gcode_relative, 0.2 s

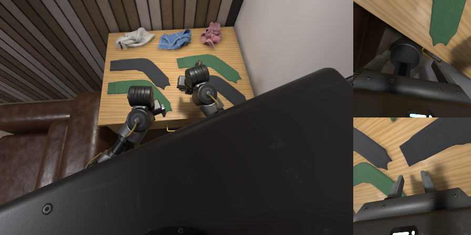R 476 -240 901, 36 -1 -93, -47 -87 -18, 45. L 386 -22 912, 0 0 -100, 0 -100 0, 110. Base. Head -24 68. Camera 102 -23 1572, 34 -15 -93, -41 -91 0

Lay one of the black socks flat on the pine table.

M100 (base) 10.0 -0.1 -0.8
